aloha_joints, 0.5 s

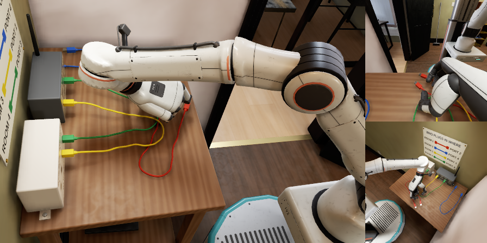R joints 27 45 67 -75 129 139, 491 -399 50, -15 -48 -87, -94 34 -3, 17, tips 24 39 155, 24 94 156, 9 62 106, -14 57 93, -30 56 84. Torso joints 374. Base. Camera 673 212 717, -25 -60 -76, -96 21 16
[0.469, 0.782, 1.172, -1.314, 2.260, 2.434, 0.12, 0.024, 0.039, 0.155, 0.024, 0.094, 0.156, 0.009, 0.062, 0.106, -0.014, 0.057, 0.093, -0.030, 0.056, 0.084, 0.374, 0.000, 0.000, 0.000]

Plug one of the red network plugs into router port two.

[0.565, 0.932, 0.987, -1.337, 2.474, 2.451, 0.12, 0.025, 0.040, 0.155, 0.024, 0.094, 0.156, 0.009, 0.062, 0.106, -0.014, 0.057, 0.093, -0.029, 0.056, 0.084, 0.374, 0.000, 0.000, 0.000]
